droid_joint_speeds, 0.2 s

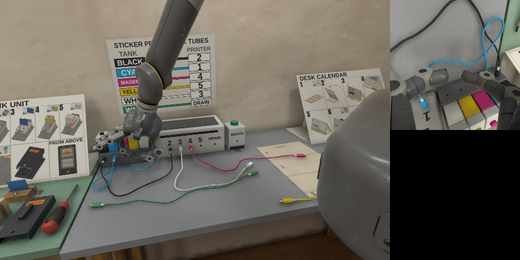R joints 15 53 19 98 -18 15 -39, 714 43 78, 32 17 -93, 67 66 35, 18, tips 0 -22 158, 30 125 157, 0 20 160, -30 125 157. Torso joints 833. Base. Camera 122 332 405, 67 -64 -36, -71 -71 -6

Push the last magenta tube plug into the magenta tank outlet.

[-0.14, -0.48, -0.46, 0.81, 0.35, -0.47, 0.70, 0.88, 0.000, 0.000, 0.000, 0.000, 0.000, 0.000, 0.000, 0.000, 0.000, 0.000, 0.000, 0.000, 0.000, 0.000, 0.000, 0.00]
